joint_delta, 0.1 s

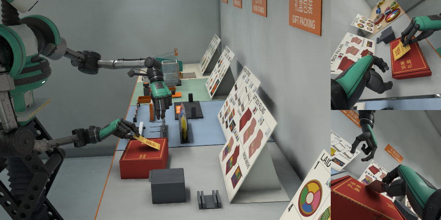R joints 7 11 -68 87 88 68 -76, 411 56 129, 87 0 -50, 50 0 87, 0, tips 15 42 124, 24 52 126, 6 54 124, -10 43 56, -22 42 51. L joints 43 48 -46 88 87 -66 -49, 493 194 172, 0 0 -100, -33 94 0, 36, tips 15 -21 124, 23 -72 125, 7 -72 126, -10 -40 66, -21 -39 60. Torso joints 406. Base. Camera 676 -1645 697, -8 96 -26, 100 7 -6

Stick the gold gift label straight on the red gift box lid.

R500498500497499503504500t501509497i498494498m500495497r500500500l501499501 L501495498497499499497501t500500500i500500500m500500499l500500500 B500500500
